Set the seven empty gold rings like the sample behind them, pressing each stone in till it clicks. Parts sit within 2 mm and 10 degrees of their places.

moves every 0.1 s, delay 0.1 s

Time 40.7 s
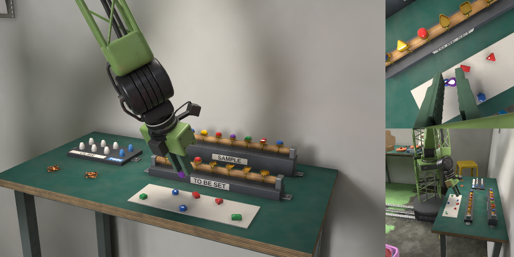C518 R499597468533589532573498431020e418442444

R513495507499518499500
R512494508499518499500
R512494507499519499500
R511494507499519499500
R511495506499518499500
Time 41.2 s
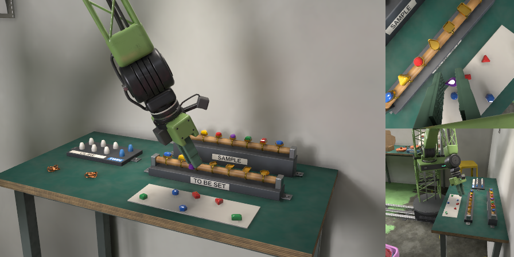C518 R505594472543589518545496411020e416441453

R511495507499518498500
R511495507500519498500
R511495507500519497500
R512495506501518496500
R512496507501518496500
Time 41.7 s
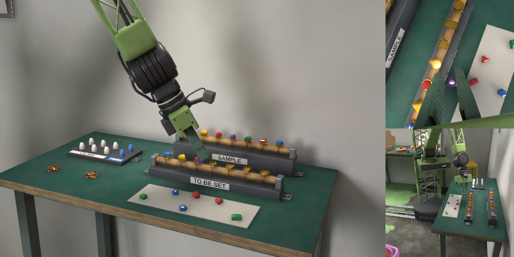C518 R511591475549587501512495401020e415441462

R511496507501518496500
R510497507501518496500
R510499507501518496500
R510502507501518496500
R509504506501517496500
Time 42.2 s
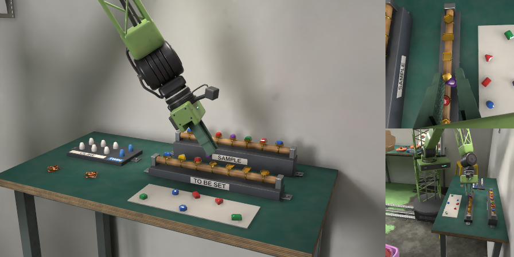C518 R516590479553584486479498402020e416443470

R506506504500515497500
R503506501500512498500
R501506501500507499500
R500505500500503499500
R500503500500501500500
